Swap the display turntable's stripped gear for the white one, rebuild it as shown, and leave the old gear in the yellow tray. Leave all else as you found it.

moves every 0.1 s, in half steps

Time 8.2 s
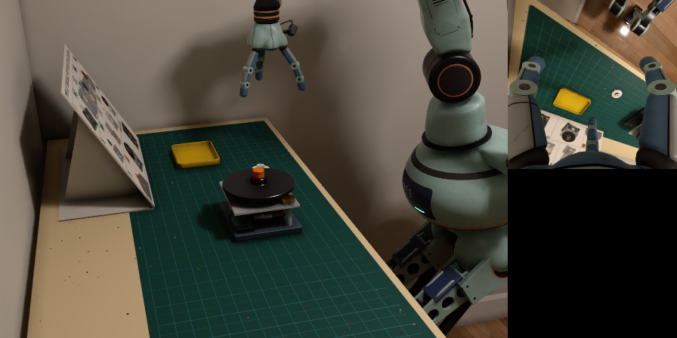C523 R504612648499600500527500404142t500418647i571541647m429541647e584518639

hold
B500502500
B499508499
B499516497
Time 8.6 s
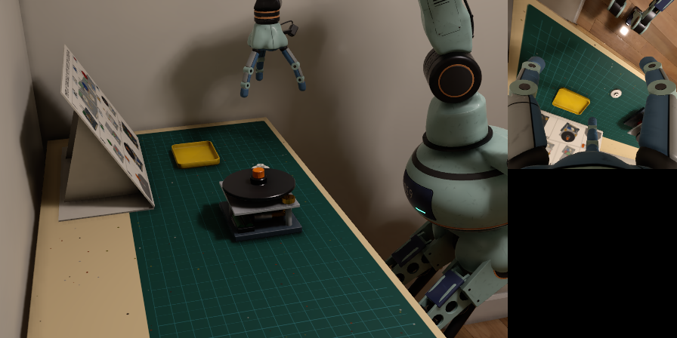C523 R504612647499600500526500404142t500418647i571541647m429541647e585518638

B498523496
B498528495
B497531495
B497532495
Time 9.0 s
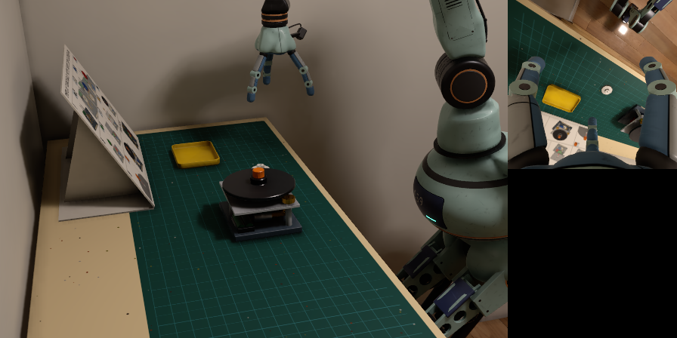C523 R509612636499600500525500403142t500418647i571541647m429541647e589518627

B497531495
B498528495
B499522496
B499515497
